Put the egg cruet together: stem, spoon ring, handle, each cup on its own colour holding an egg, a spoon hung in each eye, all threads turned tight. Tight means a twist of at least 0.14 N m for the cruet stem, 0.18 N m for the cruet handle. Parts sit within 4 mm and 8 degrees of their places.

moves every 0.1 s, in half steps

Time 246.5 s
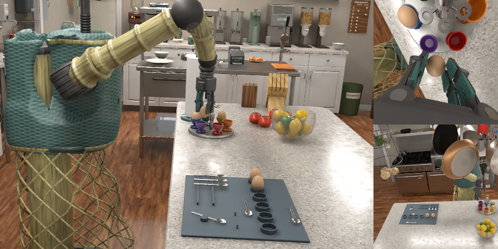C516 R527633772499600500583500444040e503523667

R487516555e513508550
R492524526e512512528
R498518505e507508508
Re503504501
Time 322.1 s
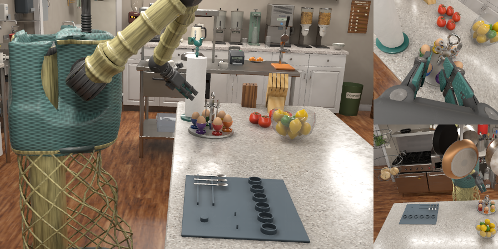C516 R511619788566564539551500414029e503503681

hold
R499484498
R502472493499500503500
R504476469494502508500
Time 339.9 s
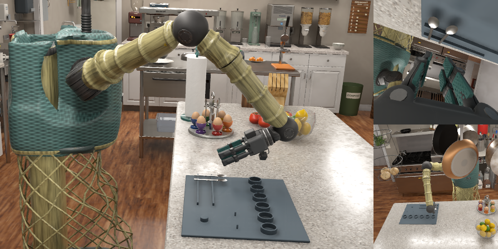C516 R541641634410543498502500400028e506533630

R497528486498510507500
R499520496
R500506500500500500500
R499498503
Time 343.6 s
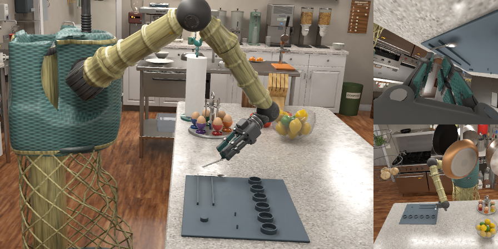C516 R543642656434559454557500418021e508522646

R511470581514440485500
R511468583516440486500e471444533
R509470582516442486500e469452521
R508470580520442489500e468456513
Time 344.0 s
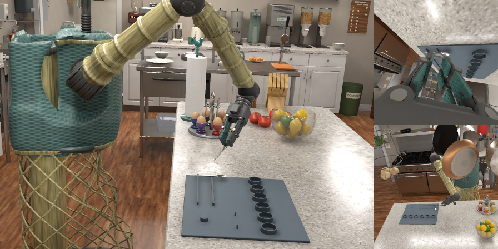C516 R545636673466571438587500451021e502510654

R511470581520440491500e468460507
R511470583521440493500e468466498
R510470583522440497500e469474490
R510470583523442499500e473480482
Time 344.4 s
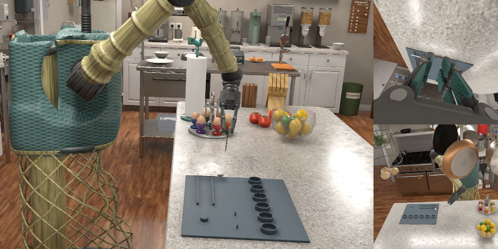C516 R548629692497581442600500495021e496503655

R509470582523442500500e475486477
R509472582522440503500e480494471
R510472583523440505500e485502467
R510470583522440507500e490508465
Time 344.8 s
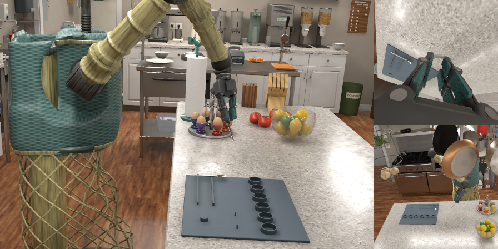C516 R550623710518589459592500540021e491501650

R510470583520440510500e498516465
R510472583519440512500e505522466
R510472583518442515500e512528473
R510472583517442518500e518532477
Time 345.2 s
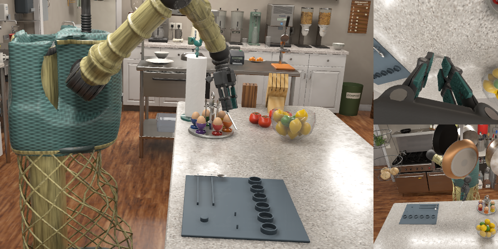C516 R551616728523595480565501576021e492505645

R508472584515440518500e525534485
R510472583513440519500e532536495
R510470583511440520500e538538506
R508470584508440523500e544540517
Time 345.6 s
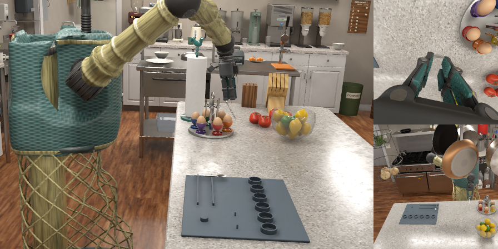C516 R553609746515599496525501597021e499512645

R507472582506440523500e546538531
R509472582503440522500e549536544
R507472582501442521500e551534556
R505472583497440522500e550532572
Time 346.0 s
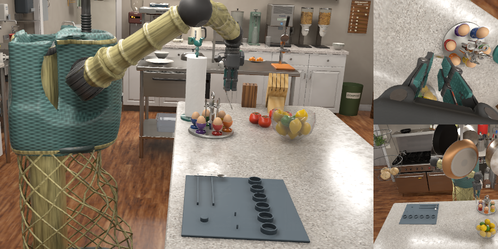C516 R554603764499600499480500598021e509519654

R504472581494440521500e545528582
R500472580492442520500e540524592
R494470582491442518500e534518600
R484470584489440517500e527512609
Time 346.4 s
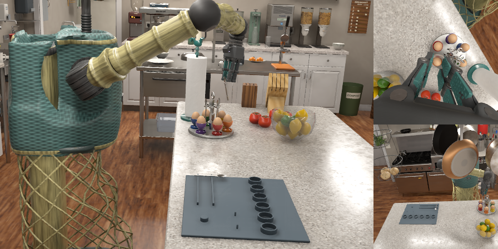C516 R554596782486599490439500579021e518524674

R475472581486440515500e519508612
R467470581484440514500e510504615
R461472579483440512500e502502616
R460488573482446508500e496502607
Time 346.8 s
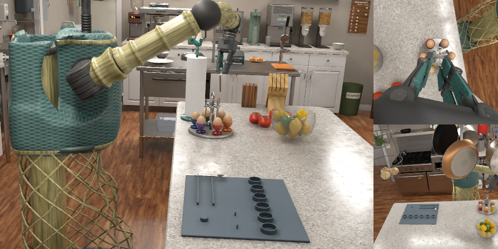C516 R546590799485595472411499545021e520525698

R461506564483452506500e513536588
R470540548487462505500e535578560
R483574529492476503500e543600534
R494576513496488501500e533580516
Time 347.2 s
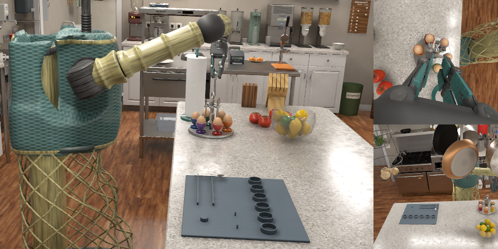C516 R541601808491592461402500522021e526538712

R497556503e517544507
R496528501e507516502
hold
hold
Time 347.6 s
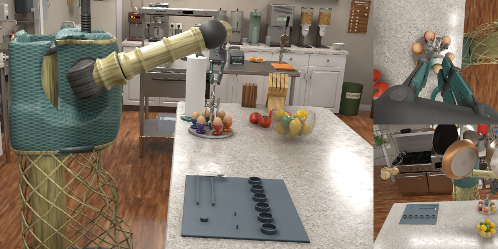C516 R540606809492591460402500521021e528544713

hold
R500500500
hold
R498500501
R497500499
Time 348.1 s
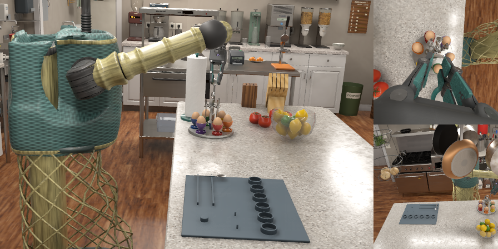C516 R541606809491591461402500521021e528544713

hold
hold
hold
R501500502499500504500
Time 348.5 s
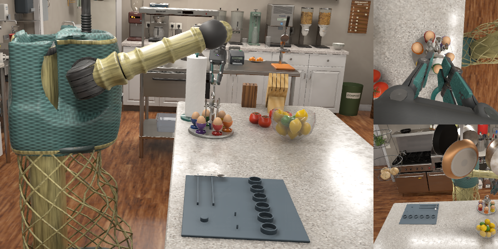C516 R540606808491591460402500521021e528544713

R503502501499500509500e508522504
R503502501
R501504502
R498504501
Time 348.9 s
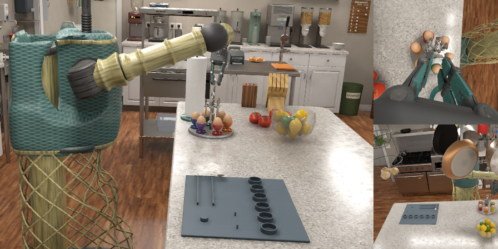C516 R541607809488591460402496521021e529547713

R498506501
R500510500
R500514500
hold
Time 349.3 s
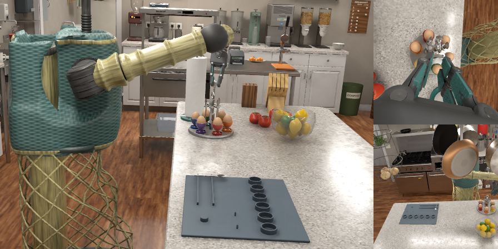C516 R541609809488591460402496521021e529548713

hold
hold
R500524500e506518498
R500550500e510530499
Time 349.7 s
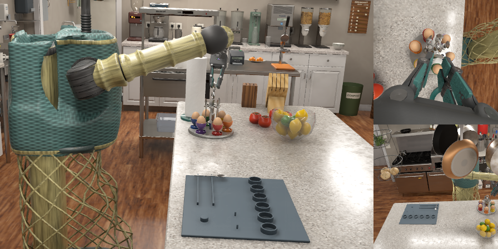C516 R541613809488591460402496521021e530549713

R500572500e513538500
R500578500e513542500
R498568501e509534501
R500542500
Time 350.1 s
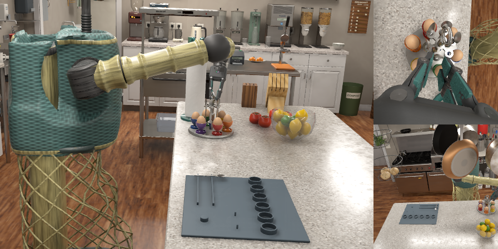C516 R541627809488591460402496521021e532558714

R498516501
R498504501
hold
hold
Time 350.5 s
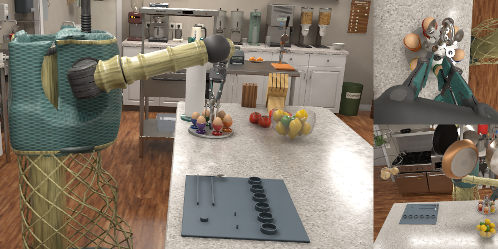C516 R541629809488591460402496521021e532558714

R500500500500500500510
R500500500500500500507
hold
hold
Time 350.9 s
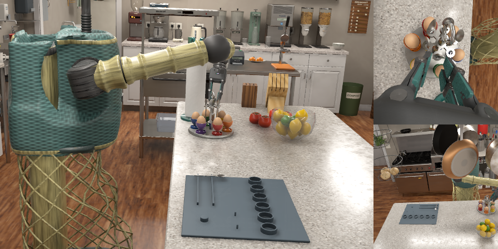C516 R541629809488591460402496521028e532558714

hold
hold
R500482506
R504462511502502499500
R508438512504508499500e494476500
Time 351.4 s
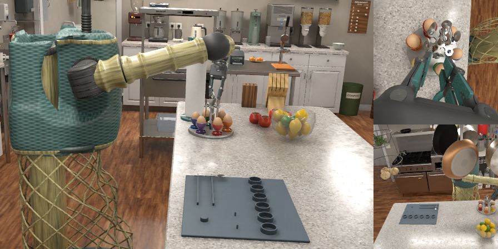C516 R541623810488591461403496522028e531556715

R516428505506518498500e494474489
R529444480509532497500e500478456
R537472454515546495500e506488420
R542496433518556492500e509500391
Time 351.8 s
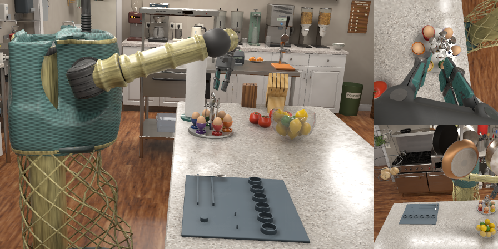C516 R547613806483594471410497543028e531552706

R541510422518560490500e505502380
R533514423514560487500e498498382
R527512423514560485500e491496381
R516514423513558483500e483492383
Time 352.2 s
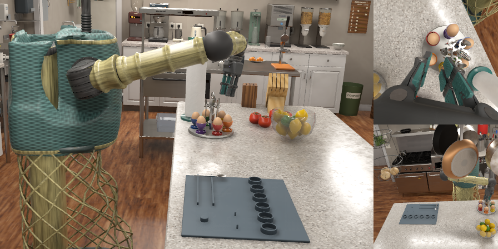C516 R555616788485599492441497581028e531551680

R511514420511558483500e476488388
R503512421509560482500e471486391
R497512423506560481500e466480402
R492512422504560480500e461474412
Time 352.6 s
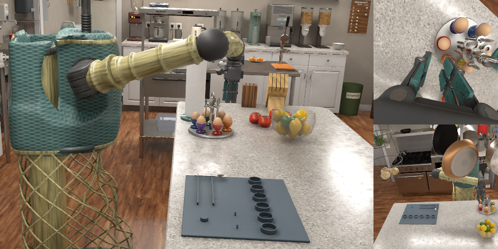C516 R555620770498600503482497598028e525548657

R492512420501560478500e460474421
R492512422499558479500e462474433
R494514420495560480500e463472443
R494514420494560481500e465472455
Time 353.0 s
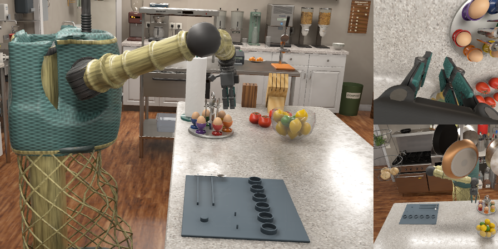C516 R554623752515599499527497596028e517542641

R494512420492560482500e467470467
R494512420488560483500e474472479
R492512420486560484500e479478482
R492514420484560484500e484480491
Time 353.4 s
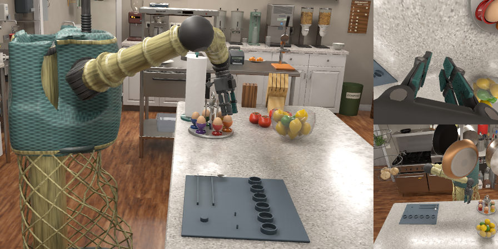C516 R552626735524596483566497575028e510537634

R493514418482562485500e487480498
R494512420479560488500e492482503
R492512420478560491500e496486506
R490510421478560493500e498488507
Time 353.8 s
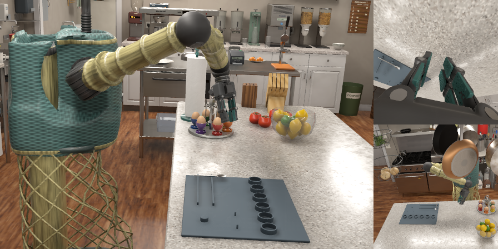C516 R551629717519590460592498539028e508534633

R489512419477560495500e500494506
R491512418476562498500e502498506
R491512418477562500500e503504503
R490512421476560504500e499486511
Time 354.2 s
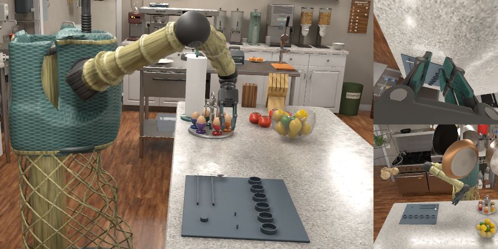C516 R548632699498582443600498494028e507534632

R488512422477560506500e496468525
R489510424477562508500e495458534
R489510424478562510500e498472524
R490510421480560511500e500478523
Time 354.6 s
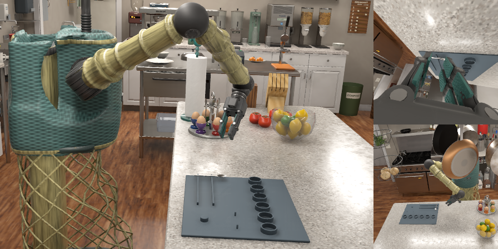C516 R545635682466572439587500451028e506527636

R490512421481560513500e501490515
R491510423482562515500e503492516
R491510423485562518500e504502507
R491510425487560517500e507502508
